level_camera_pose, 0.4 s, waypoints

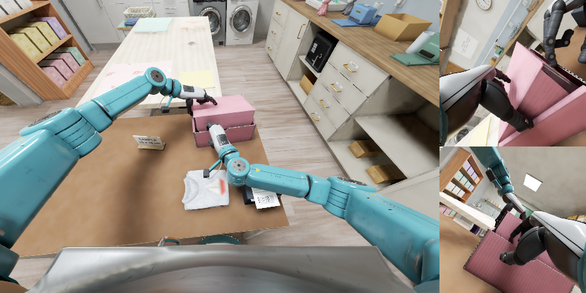R -43 452 386, -36 67 65, -12 -73 68, 27, tips 15 17 124, 15 75 126, 6 44 75. L -73 426 512, 23 95 23, -93 28 -23, 68, tips 18 9 122, 15 -106 123, 6 -44 74. Base. Head 0 54. Camera 1364, 0 81 58, 100 0 0
R489613347464567565488427568027t500500500i500500500m500500500 L482607378523595523407528477068t500500500i500500500m500500500 B500500500 E500500

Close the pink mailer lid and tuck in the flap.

R489613347464567565488428568029i500504500 L482608378523595522407528477053t500499500i501513503
